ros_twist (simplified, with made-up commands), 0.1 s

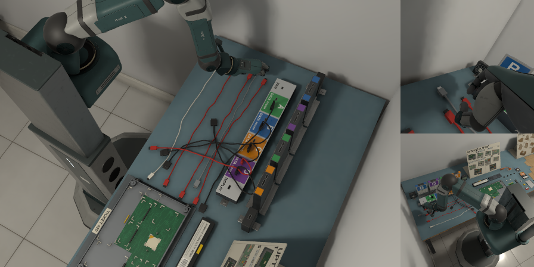R 457 -394 41, 34 -5 -94, 42 -89 20, 11, tips 18 28 106, 18 66 108, 7 43 74. Base. Camera -377 -818 1431, 34 30 -89, 54 -84 -7

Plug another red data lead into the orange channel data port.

twist: {linear: {x: -0.038, y: 0.029, z: -0.010}, angular: {x: 0.32, y: -0.28, z: -0.41}}
gripper: {position: 0.011}
thumb: {thumb_x: 0.000, thumb_y: 0.000, thumb_z: 0.000}
index: {index_x: 0.000, index_y: 0.000, index_z: 0.000}
middle: {middle_x: 0.000, middle_y: 0.000, middle_z: 0.000}
cmd_vel: {linear: {x: 0.000, y: 0.000}, angular: {z: 0.00}}
